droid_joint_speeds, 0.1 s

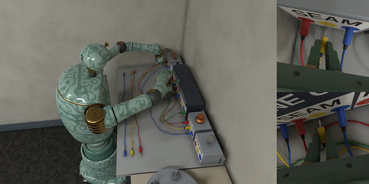R joints 104 -8 -110 59 -119 69 -112, 628 100 52, 41 13 -90, -16 -97 -21, 11. L joints 100 49 -103 59 100 -64 20, 691 471 53, 41 13 -90, -16 -97 -21, 11. Torso joints 238. Base. Camera 216 -813 989, 12 72 -68, 97 -23 -7

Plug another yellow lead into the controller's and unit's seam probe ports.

[-0.05, -0.05, 0.02, -0.23, 0.08, -0.02, -0.19, 1.00, -0.04, -0.27, 0.06, -0.46, 0.22, -0.18, -0.21, 1.00, 0.000, 0.000, 0.000, 0.00]
